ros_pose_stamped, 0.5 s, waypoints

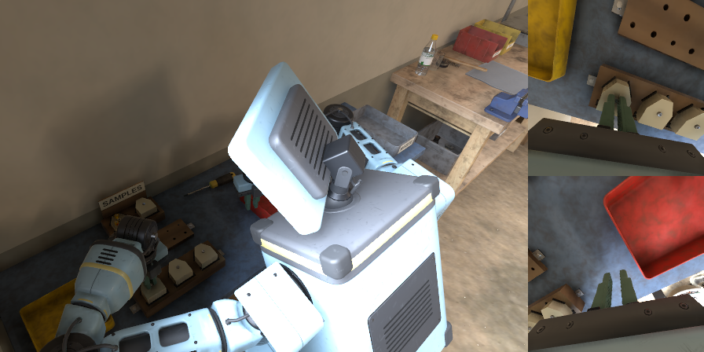R 421 -36 98, 0 0 -100, -30 -95 0, 15. L 390 341 73, -1 0 -100, 13 -99 0, 7. Base. Camera -166 515 973, 52 -52 -68, -66 -75 7
right_pose: {position: {x: 0.4212, y: -0.0355, z: 0.0981}, orientation: {x: -0.988, y: 0.154, z: 0.003, w: 0.002}}
right_gripper: {position: 0.0153}
left_pose: {position: {x: 0.3900, y: 0.3412, z: 0.0726}, orientation: {x: -0.998, y: -0.066, z: 0.004, w: 0.001}}
left_gripper: {position: 0.0074}
base: {forward: 0.0000, left: 0.0000, turn_left: 0.000}

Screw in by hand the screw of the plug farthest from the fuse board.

right_pose: {position: {x: 0.4214, y: -0.0353, z: 0.0985}, orientation: {x: -0.988, y: 0.154, z: 0.002, w: 0.002}}
left_pose: {position: {x: 0.3898, y: 0.3413, z: 0.0725}, orientation: {x: -0.944, y: 0.330, z: 0.003, w: 0.001}}
left_gripper: {position: 0.0224}
